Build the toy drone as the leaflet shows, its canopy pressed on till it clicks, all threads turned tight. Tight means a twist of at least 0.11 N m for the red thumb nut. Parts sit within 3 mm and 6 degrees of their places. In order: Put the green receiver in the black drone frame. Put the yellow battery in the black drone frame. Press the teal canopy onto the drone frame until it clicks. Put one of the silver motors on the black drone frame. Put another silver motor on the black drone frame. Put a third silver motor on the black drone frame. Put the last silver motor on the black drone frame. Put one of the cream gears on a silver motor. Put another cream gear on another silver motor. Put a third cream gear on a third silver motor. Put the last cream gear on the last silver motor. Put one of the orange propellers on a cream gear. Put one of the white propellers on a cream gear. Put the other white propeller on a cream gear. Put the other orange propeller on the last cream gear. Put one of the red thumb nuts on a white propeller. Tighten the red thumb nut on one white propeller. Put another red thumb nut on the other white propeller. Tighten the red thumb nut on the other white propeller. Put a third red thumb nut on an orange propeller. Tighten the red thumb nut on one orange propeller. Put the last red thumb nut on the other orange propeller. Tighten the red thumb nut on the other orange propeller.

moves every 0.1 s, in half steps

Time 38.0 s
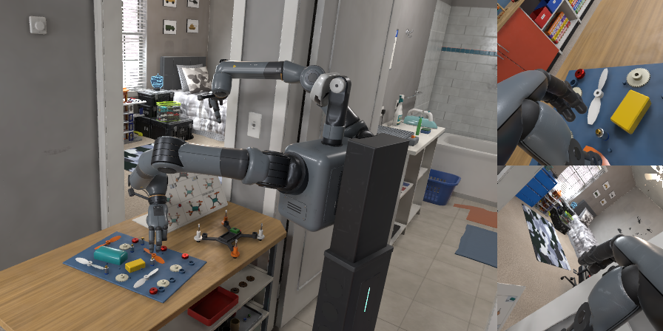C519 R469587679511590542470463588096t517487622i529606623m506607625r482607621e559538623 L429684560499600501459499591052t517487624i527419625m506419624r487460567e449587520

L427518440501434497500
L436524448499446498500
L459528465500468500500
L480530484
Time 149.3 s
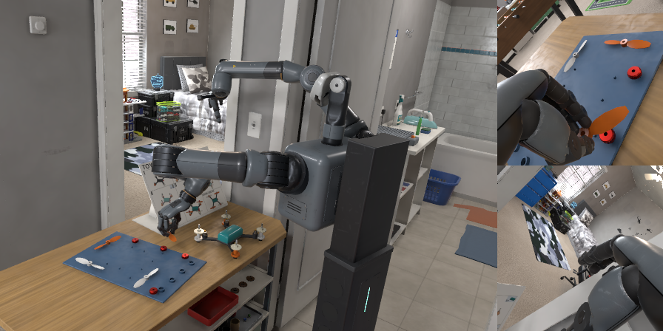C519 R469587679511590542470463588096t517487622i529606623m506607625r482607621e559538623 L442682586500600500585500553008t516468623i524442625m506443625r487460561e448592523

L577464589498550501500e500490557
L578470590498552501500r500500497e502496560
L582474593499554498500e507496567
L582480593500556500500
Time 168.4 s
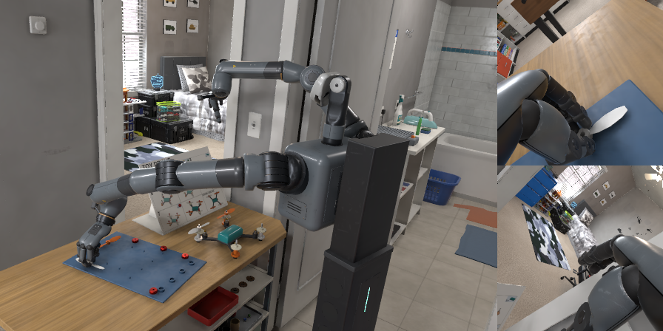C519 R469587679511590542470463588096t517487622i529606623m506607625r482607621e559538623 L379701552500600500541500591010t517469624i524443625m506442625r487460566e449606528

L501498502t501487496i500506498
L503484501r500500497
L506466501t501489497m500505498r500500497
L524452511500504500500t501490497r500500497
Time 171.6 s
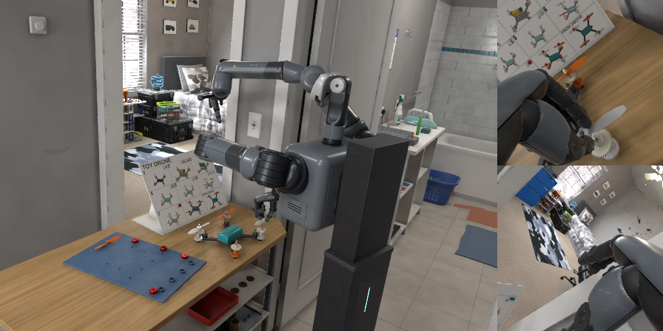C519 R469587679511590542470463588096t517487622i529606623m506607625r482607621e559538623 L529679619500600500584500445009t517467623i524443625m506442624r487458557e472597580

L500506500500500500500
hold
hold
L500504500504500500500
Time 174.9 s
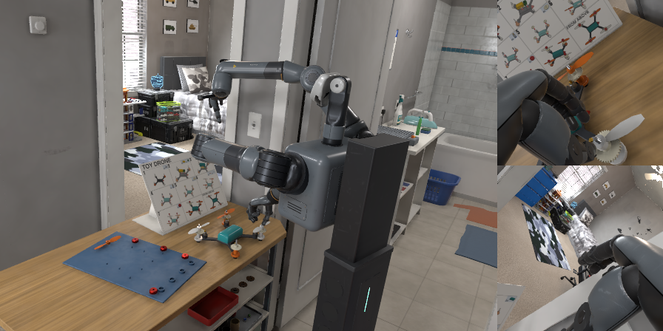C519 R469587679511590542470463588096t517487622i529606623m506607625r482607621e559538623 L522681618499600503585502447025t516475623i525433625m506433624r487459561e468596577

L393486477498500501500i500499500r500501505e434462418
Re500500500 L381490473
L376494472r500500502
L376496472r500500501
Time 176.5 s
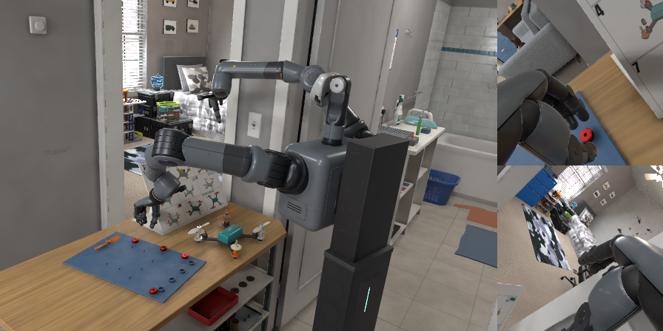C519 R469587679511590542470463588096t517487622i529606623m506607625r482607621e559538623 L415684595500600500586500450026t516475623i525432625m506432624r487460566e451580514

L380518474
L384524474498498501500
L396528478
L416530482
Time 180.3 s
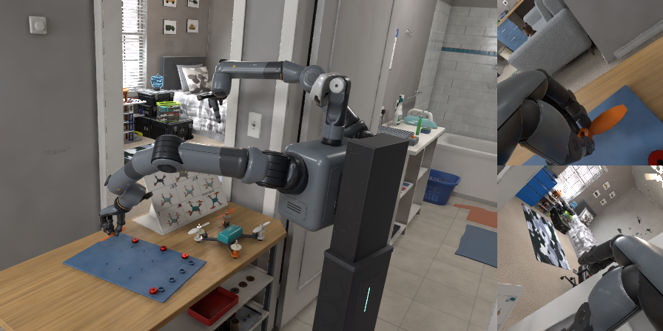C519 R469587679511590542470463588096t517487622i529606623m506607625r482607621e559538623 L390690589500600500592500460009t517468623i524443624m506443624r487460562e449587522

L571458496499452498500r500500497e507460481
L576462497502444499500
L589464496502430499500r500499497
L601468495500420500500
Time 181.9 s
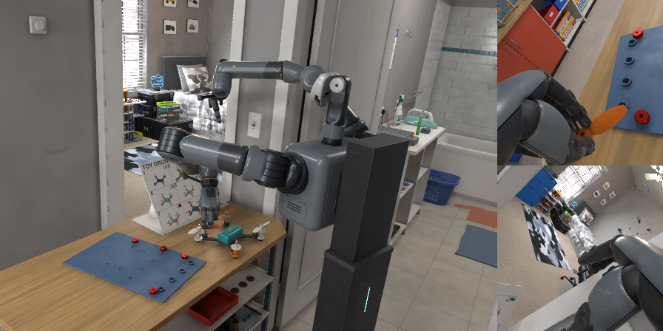C519 R469587679511590542470463588096t517487622i529606623m506607625r482607621e559538623 L476672583499600500464499593009t517468623i524443624m506443624r487458557e450584537

L609504493502416496500
L606508492502420496500
L597512493501432494500
L579518495501450494500
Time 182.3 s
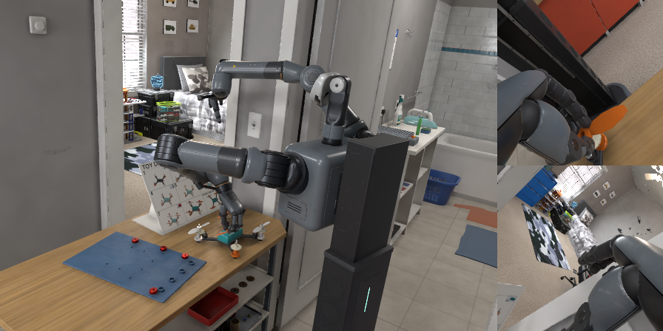C519 R469587679511590542470463588096t517487622i529606623m506607625r482607621e559538623 L498674581499600499421500561009t517468623i524443624m506443624r487458557e449588531

L550526497502474496500
L523528500
L507518500
hold
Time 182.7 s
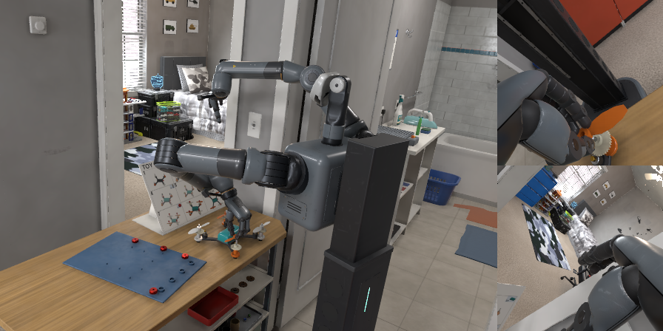C519 R469587679511590542470463588096t517487622i529606623m506607625r482607621e559538623 L502679581500600500417500556009t517468623i524443624m506443624r487458557e449591532

hold
L503502498503498498500
L505506497504498495500
L506508498
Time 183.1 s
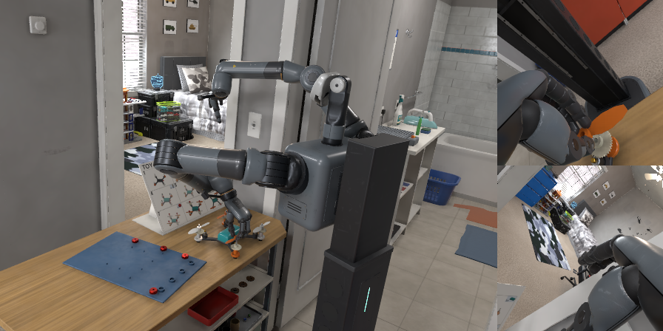C519 R469587679511590542470463588096t517487622i529606623m506607625r482607621e559538623 L503679581502600502416501555009t517468623i524443624m506443624r487458557e448592530

L506508501502500499500
L507510500
L507510500
L503510501
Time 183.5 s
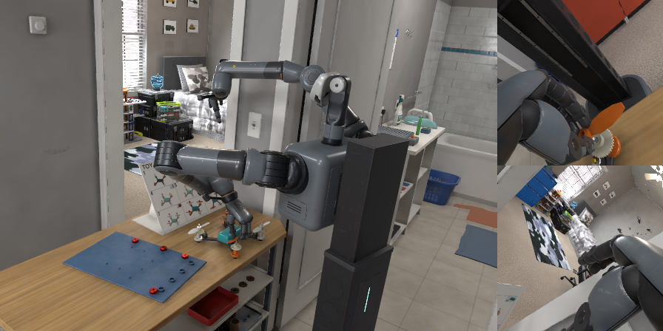C519 R469587679511590542470463588096t517487622i529606623m506607625r482607621e559538623 L504681581502600502416501555007t516468623i524443624m506445623r487458557e448593531

L499512498
hold
hold
hold
L499500498
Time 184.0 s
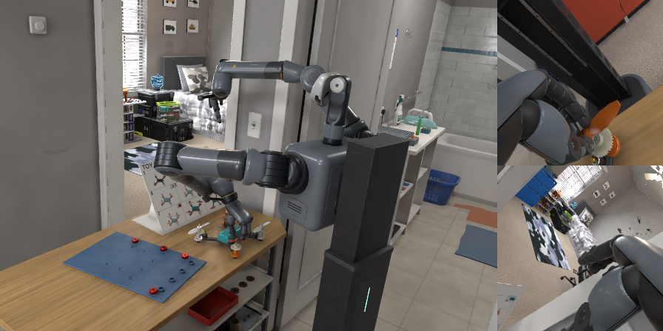C519 R469587679511590542470463588096t517487622i529606623m506607625r482607621e559538623 L504682581502600502416501555007t516468623i524443624m506445623r487458557e448593531

L499494498
L499488498
L499484498
L499486498
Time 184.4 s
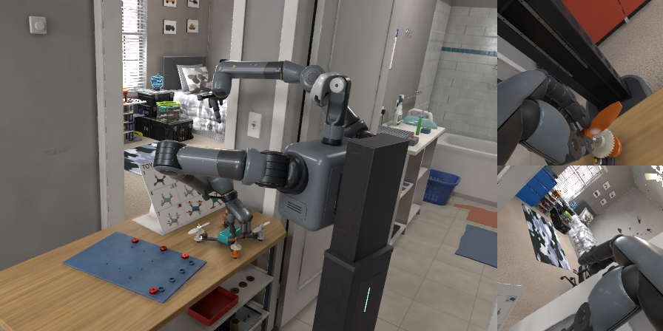C519 R469587679511590542470463588096t517487622i529606623m506607625r482607621e559538623 L504680581502600502416501555007t516468623i524443624m506445624r487458557e448592530

L500490500
L496494500
L490498499
hold
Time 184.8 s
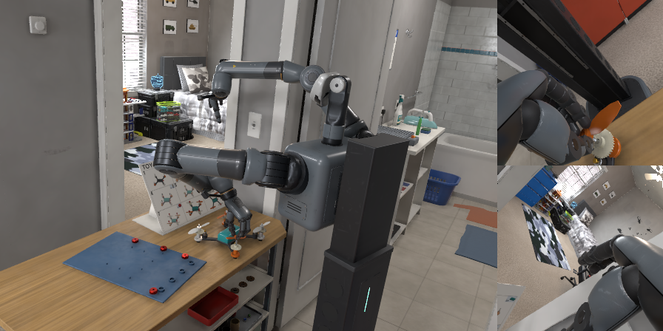C519 R469587679511590542470463588096t517487622i529606623m506607625r482607621e559538623 L503678581502600502416501555007t516467623i524443624m506445624r487458557e448591529

L497500499
hold
hold
L499500498505502485500
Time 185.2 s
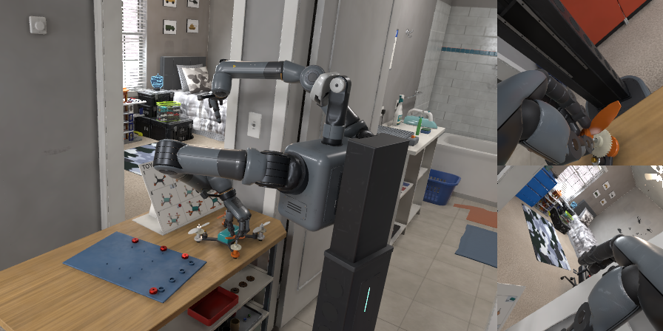C519 R469587679511590542470463588096t517487622i529606623m506607625r482607621e559538623 L503678581504600503417502555007t516467623i524443624m506445624r487458557e448591529

L497500495508502471500
L497504495506500480500
L502508499
L507508503
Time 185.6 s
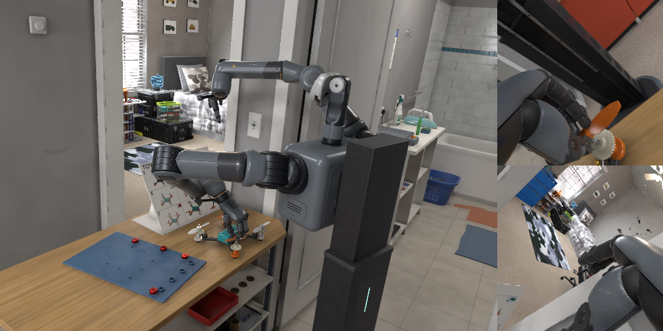C519 R469587679511590542470463588096t517487622i529606623m506607625r482607621e559538623 L503679580516598506417510555007t516467623i524443624m506445624r487458557e448594524

L508508502
L507508500
L504508500
L503506501
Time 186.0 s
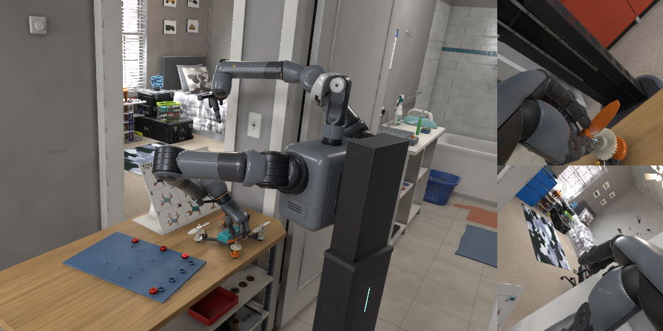C519 R469587679511590542470463588096t517487622i529606623m506607625r482607621e559538623 L504680581516599506417510555007t516467623i524443624m506445624r487458557e448595526

L499506503
L497506502
L496504500i500505499m500505498r500499499
L494504499
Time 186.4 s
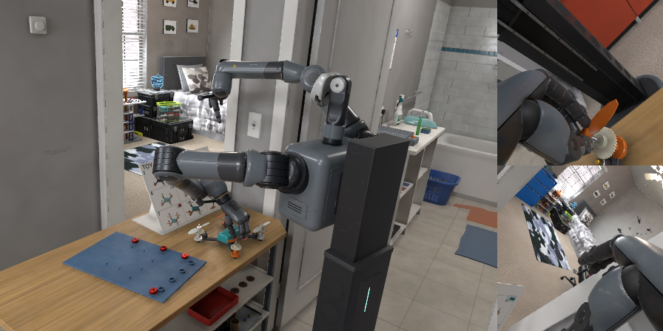C519 R469587679511590542470463588096t517487622i529606623m506607625r482607621e559538623 L504681581516599506417510555007t516466623i525442625m506444624r486458557e448595526

L493506497
L497506495
L500502496
L501502494
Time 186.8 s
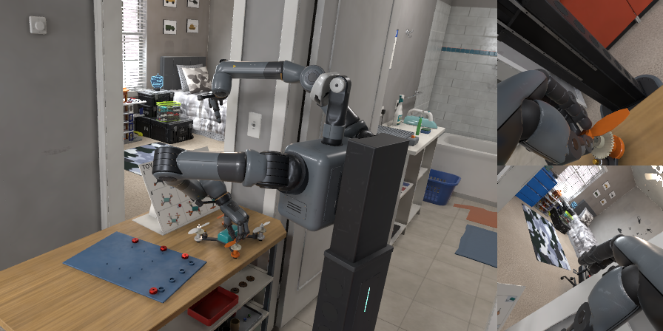C519 R469587679511590542470463588096t517487622i529606623m506607625r482607621e559538623 L503681581516599507417510555005t516467623i524445624m506445624r486457556e448595525

L503504493
L504504495
L505504497
L504504500
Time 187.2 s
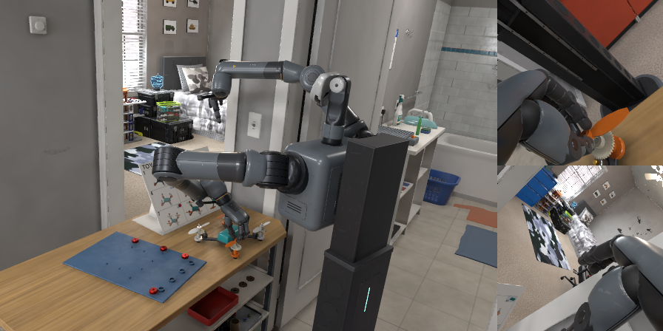C519 R469587679511590542470463588096t517487622i529606623m506607625r482607621e559538623 L504681581516599507417509555006t516468623i524445624m506446624r486457556e448595525

L503504501
L502506499
L499508498
hold
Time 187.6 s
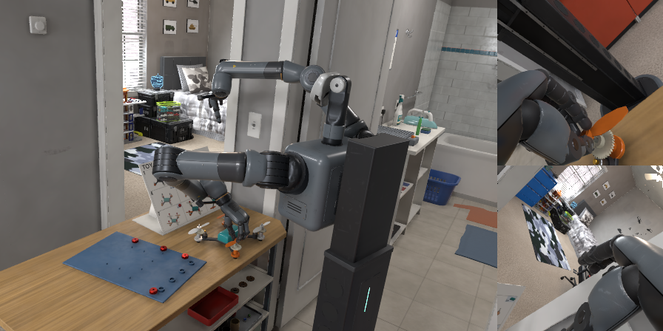C519 R469587679511590542470463588096t517487622i529606623m506607625r482607621e559538623 L504681581516599507417510555006t517468623i524445624m506446624r486457556e448595526

hold
hold
L499500498
L499494498
L501490497t501491497i500501499m500505497
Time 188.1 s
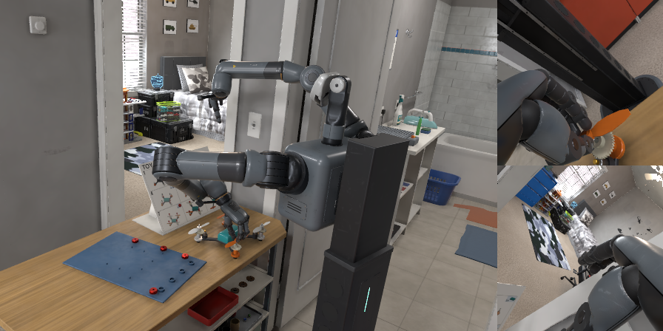C519 R469587679511590542470463588096t517487622i529606623m506607625r482607621e559538623 L504681581516599506417510555005t517467623i524445624m506445624r486457556e448595525

L502486499t501492498i500501500
L500486500t500498500m500501500
L500490500t500502501r500501502
L496494500t500501501i500501500m500498502
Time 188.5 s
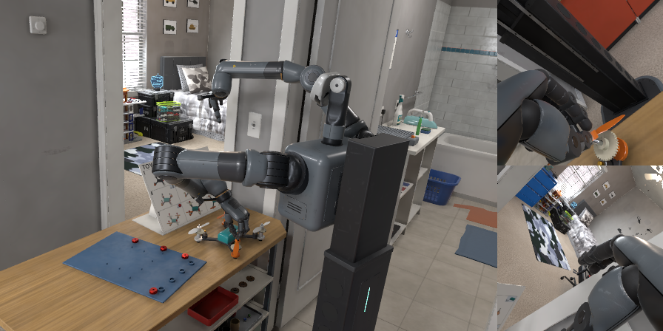C519 R469587679511590542470463588096t517487622i529606623m506607625r482607621e559538623 L503679580516599506417510555000t517461622i524446624m506448622r486457556e448594525

L490498499499500498500t499500502i500502501m500501502r500502510
Lm500502501
Lt500497501
Lt500498500i500502500
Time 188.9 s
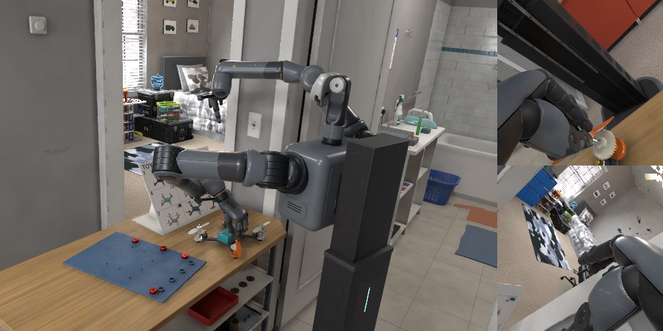C519 R469587679511590542470463588096t517487622i529606623m506607625r482607621e559538623 L502678580516598506417510555000t517462624i524448625m506449625r487460566e448594524

Lt501494498i500504499m500503499r500500499
Lt501491497i500505498m500504498r500500497
Lt501490496i500506497m500504498
Lt501490496r500500497
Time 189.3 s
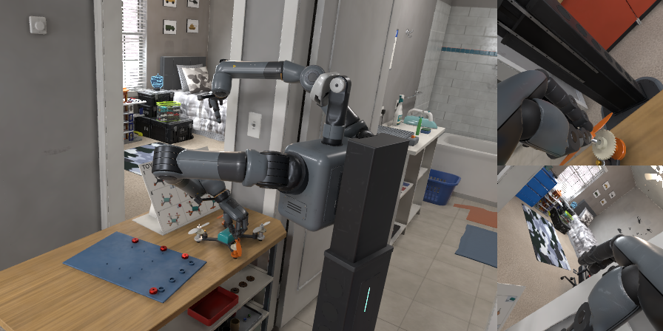C519 R469587679511590542470463588096t517487622i529606623m506607625r482607621e559538623 L502678580516598506417510555000t516458623i524448625m506452623r487459564e448594524

L500500500499500498500t502491497r500500497
L498500501498500497500
L498500501497500495500r500500497
L498500501497500495500t501492497
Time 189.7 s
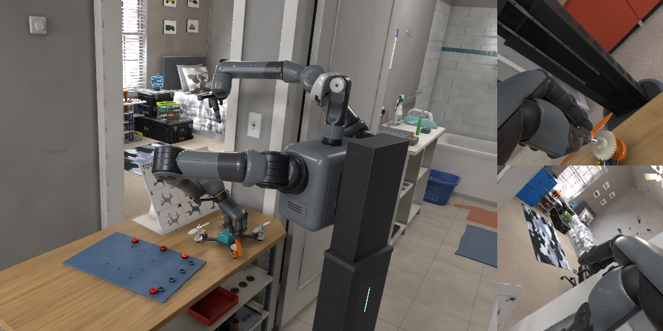C519 R469587679511590542470463588096t517487622i529606623m506607625r482607621e559538623 L502678580519598505418513555000t517458623i524448625m506452623r487459561e448594524

L498500501496500493500m500502499r500499497
L498500501495500492500t501493497r500499497
L497502502495500492500t500499499i500503499m500499500r500499498
L497502502493500493500m500499501r500499500
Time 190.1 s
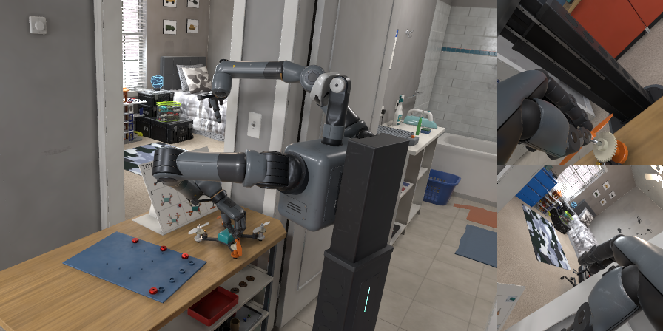C519 R469587679511590542470463588096t517487622i529606623m506607625r482607621e559538623 L502678581524597502418519555000t517458623i524448625m506452623r487458557e448596526

L497502502493500493500i500502500r500500502
L499500503495500492500m500499501r500500503
L499500503495500492500i500502499m500499500
L498500501495500492500
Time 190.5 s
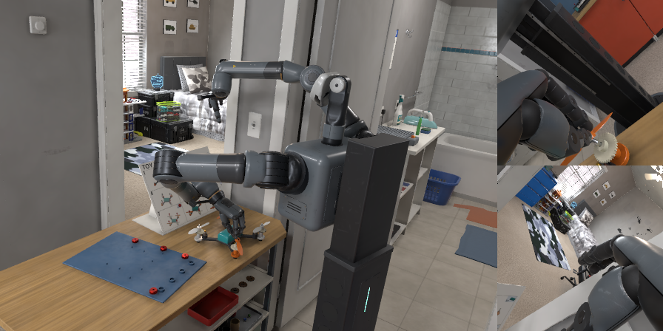C519 R469587679511590542470463588096t517487622i529606623m506607625r482607621e559538623 L501678581531595496420528553000t517459623i524448625m506451624r487458560e448598528

L497502502496500493500i500502499r500501501
L498502501496500493500
L498502501497500495500
L500500500498500497500
